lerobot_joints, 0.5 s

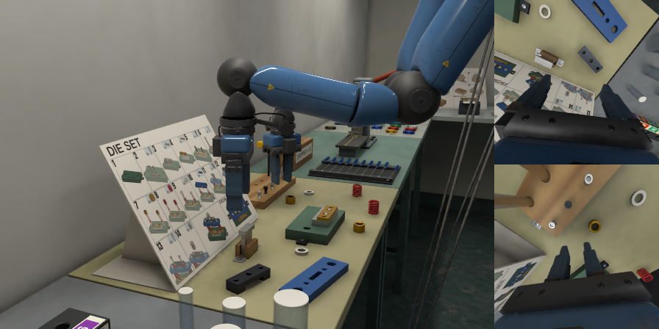R joints -12 12 82 0 -94 -116, 502 -127 87, 0 0 -100, -80 -61 0, 28. L joints 7 22 81 0 -103 -7, 565 272 162, 0 0 -100, 0 100 0, 94. Torso joints 807. Base. Camera 440 1158 450, 12 -96 -25, -99 -12 0
{"right_j1.pos": -11.7, "right_j2.pos": 12.0, "right_j3.pos": 82.2, "right_j4.pos": 0.3, "right_j5.pos": -94.2, "right_j6.pos": -115.6, "right_grip.pos": 30, "left_j1.pos": 6.6, "left_j2.pos": 22.0, "left_j3.pos": 81.3, "left_j4.pos": 0.0, "left_j5.pos": -103.3, "left_j6.pos": -6.6, "left_grip.pos": 100, "t1.pos": 806.7, "forward.pos": 0.0, "left.pos": 0.0, "turn_left.pos": 0.0}

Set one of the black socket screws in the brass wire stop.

{"right_j1.pos": -3.6, "right_j2.pos": 18.8, "right_j3.pos": 70.0, "right_j4.pos": -0.1, "right_j5.pos": -88.8, "right_j6.pos": -148.4, "right_grip.pos": 30, "left_j1.pos": 6.6, "left_j2.pos": 21.9, "left_j3.pos": 81.5, "left_j4.pos": 0.0, "left_j5.pos": -103.4, "left_j6.pos": -6.6, "left_grip.pos": 100, "t1.pos": 806.8, "forward.pos": 0.1, "left.pos": 0.0, "turn_left.pos": 0.0}
